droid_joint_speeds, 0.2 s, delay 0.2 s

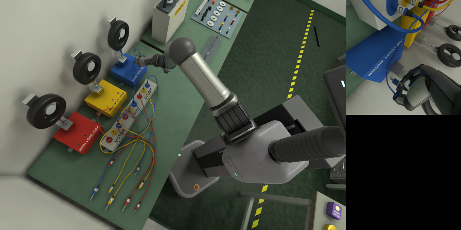R joints 142 61 -71 95 -41 67 -47, 178 -704 132, 5 -91 -41, 100 7 -4, 3, tips 16 26 91, 16 45 92, 6 37 53, -9 36 48. Torso joints 814. Base. Camera 428 -128 891, -31 -24 -92, -86 48 17

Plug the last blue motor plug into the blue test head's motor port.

[-0.01, 0.05, 0.04, -0.04, 0.00, -0.02, -0.03, 1.00, 0.000, 0.000, 0.000, 0.000, 0.000, 0.000, 0.000, 0.000, 0.000, 0.000, 0.000, 0.000, 0.000, 0.000, 0.000, 0.00]
